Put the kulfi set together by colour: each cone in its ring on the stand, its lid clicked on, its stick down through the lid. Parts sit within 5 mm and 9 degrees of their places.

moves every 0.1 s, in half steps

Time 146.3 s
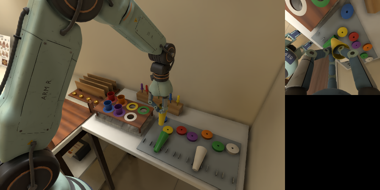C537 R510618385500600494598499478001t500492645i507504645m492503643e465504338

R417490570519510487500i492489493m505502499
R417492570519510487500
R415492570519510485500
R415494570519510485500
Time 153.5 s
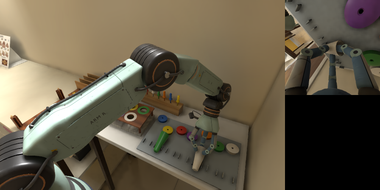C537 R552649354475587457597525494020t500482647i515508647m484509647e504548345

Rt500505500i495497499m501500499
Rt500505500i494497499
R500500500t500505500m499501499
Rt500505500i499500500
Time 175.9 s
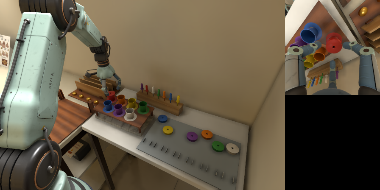C537 R449624435504600498521501598068t500459646i534520646m462523647e442514364

R588470448500528502500m502498500
R594482447500530502500
R596494447500532500500
R596502449500532500500
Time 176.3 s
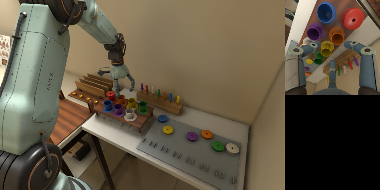C537 R466619425502600498539501592068t500458647i536521646m463521647e450508355

R596508449502534500500
R596514451502534500500
R596522455500532498500
R595530459500532500500
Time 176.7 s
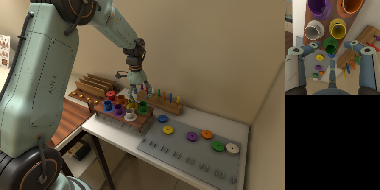C537 R490622412501600499564500577068t500458647i536521646m464521647e459508351

R595540465500534500500
R590552472500532498500
R581566486502530498500
R568576499502528500500
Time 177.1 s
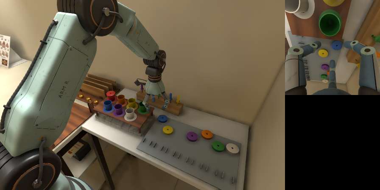C537 R510633407500600500581500559068t500458647i536521646m464521647e470516353

R547574509500520500500
R527562516500512498500
R509534511
hold
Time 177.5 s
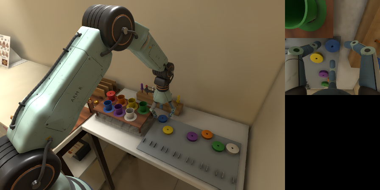C537 R517646409500600499586501550068t500458647i536521646m464521647e477526359

R498500500
hold
R500504502t500505500i496498501m505498500
R502520502
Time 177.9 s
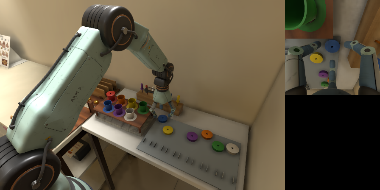C537 R517646409500600500586500550066t500459647i535521646m464520647e477526359

R502538502t500505500i496498500m505498500
R502542500t500505500i496497500m504497500
R500534500t500505500i495497500m504497500
R500518500t500505500m504497500
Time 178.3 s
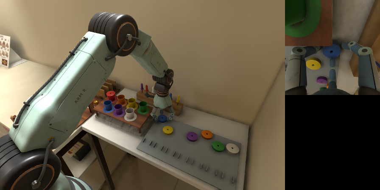C537 R517654409500600500586500550053t500466647i530518647m470517647e479531361

Rt500505500i496497500m505497500
Rt500501500i499499500m500500499
Rt500508497i489494496m510494496
Rt500516494i480488491m520488491
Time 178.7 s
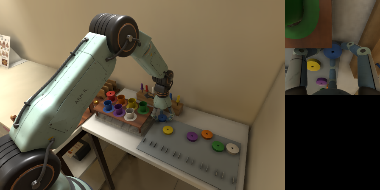C537 R517655409500600500586500550047t500469647i528516647m473516646e479531361

Rt500522491i473484486m527484487
R500496500
R500468500m525486488
R496438502500502500500
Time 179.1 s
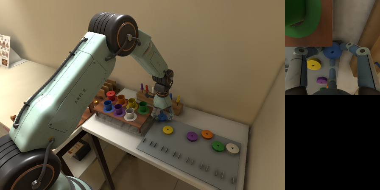C537 R517652409500600500586500550044t500471646i526515646m474515646e478530361

R484414503500508500500
R472406502500512500500i476485488
R456408505500514500500
R439416508500516502500
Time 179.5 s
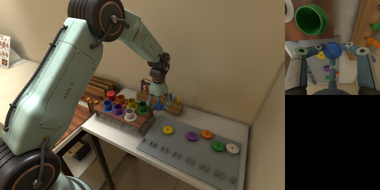C537 R511633410501600500590499543044t500471646i526515646m474515646e470517354

R425430509500516502500
R413442510500516500500
R405458511498516500500
R401470511498516502500
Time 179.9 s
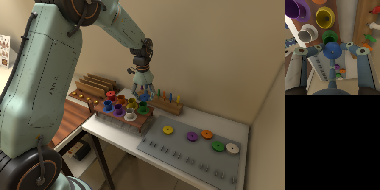C537 R493620412501600500595499532044t500471646i526515646m474515646e459508349

R399480511500516502500
R395488512500516502500
R395496512500516502500
R395502512500516500500
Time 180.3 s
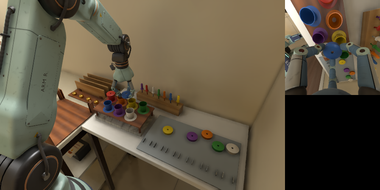C537 R469617414500600500598500520044t500471646i526515646m474515646e450503348

R399512511500514500500
R401518511502514502500
R417520508500510502500
R437518507
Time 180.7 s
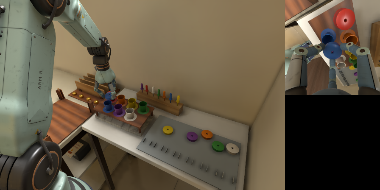C537 R449620417501600500599499510044t500471646i526515646m474515646e442503350

R466512504500502502500
hold
hold
hold
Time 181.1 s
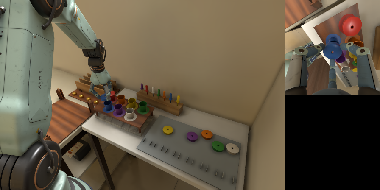C537 R444622417500600500600500509044t500471646i526515646m474515646e441504351

R504522500
R508544499t500522490i475484487m525485487
R506544498
R502534500
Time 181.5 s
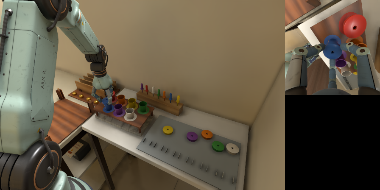C537 R445629417500600499600500509043t500471646i526515646m474515645e442506355

R500528500
R500524500
R500516500
R500514500t500520492i474485487m526485487
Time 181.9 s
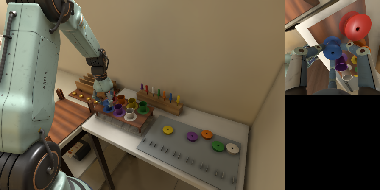C537 R445632417500600500600500509043t500471645i526515645m474515645e442508357

R500514500500500500500
hold
Rt500516494i480488491m520488491
R500506500t500505498i493496498m507496498
R500500500t500499500i501500500m499500500
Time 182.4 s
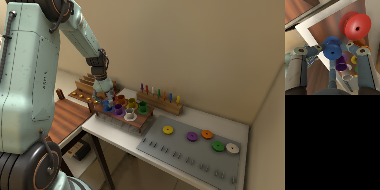C537 R445632417500600500600500509044t500471645i526516646m473515645e442507356

R500498500t500497500i503501500m498501500
R502494500t500495500i504502500m497502500
R506476498t500490500i509504500m492505500
R516458495t500491501i508504501m492504501
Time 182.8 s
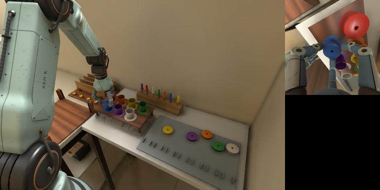C537 R446629417500600500600500509055t500465646i530518646m470518646e442506355

R551458486500496500500i505503501m495503501
R586468474500490500500m498501501
R602482469500486500500
R605492468500484500500
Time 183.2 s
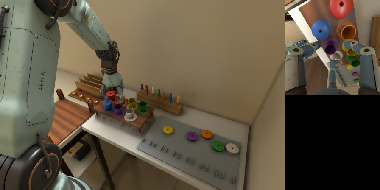C537 R462622412500600501599500516067t500459646i536521647m464521647e448503348

R605500468498484500500
R607504468498484498500
R609510468500484498500
R607512468500484498500
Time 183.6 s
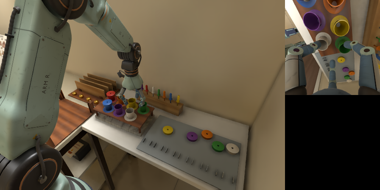C537 R486623405499600500596500528067t500459646i536521647m464521647e456504346

R604514470498484498500
R602516469498484498500
R605518468500482500500
R605520468500482500500
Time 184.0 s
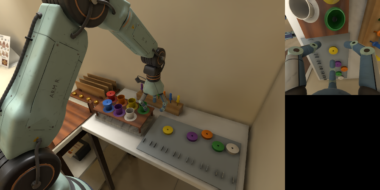C537 R506626399500600500592500538067t500459646i536521647m464521647e467509346

R602524469500484498500
R602526469500484498500
R604528470500484498500
R602530469500484498500
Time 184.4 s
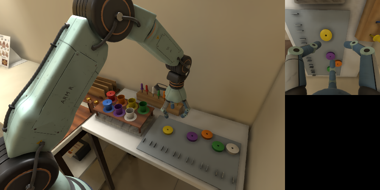C537 R532632391499600500586500551067t500459646i536521647m464521647e480517346

R599532469500484498500
R600536469500484498500
R600540469500484498500
R594542473500486498500
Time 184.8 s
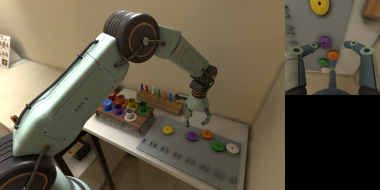C537 R554640384500600500579500561067t500459646i536521647m464521647e493530345

R578538476
R559532482500496500500
R531518490
R510506497500500498500
